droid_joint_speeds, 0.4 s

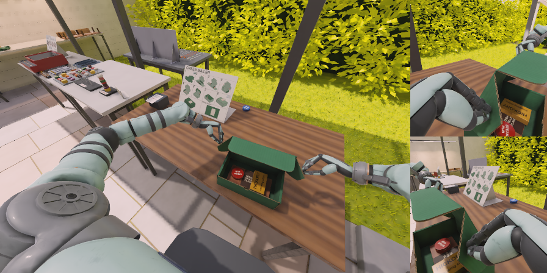R joints 46 65 -50 95 142 -51 5, 469 -157 184, -38 66 -64, 84 54 6, 0, tips 12 35 104, 18 42 105, 3 41 105. L joints 45 60 -44 89 142 -61 7, 480 160 184, -42 -64 -64, -81 58 -6, 0, tips 11 -34 103, 18 -40 105, 3 -40 105. Torso joints 290. Base. Head 26 42. Camera 109 36 619, 61 32 -72, 43 -90 -3

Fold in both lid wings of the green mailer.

[0.18, 0.21, -0.41, 0.47, -0.79, 0.94, 0.78, 1.00, 0.000, 0.000, 0.000, 0.000, 0.000, 0.000, 0.000, 0.000, 0.000, 0.00, 0.19, -0.22, 0.49, -0.68, 0.87, 0.64, 1.00, 0.000, 0.000, 0.000, 0.000, 0.000, 0.000, 0.000, 0.000, 0.000, 0.000, 0.000, 0.000, 0.000, 0.00, 0.00]
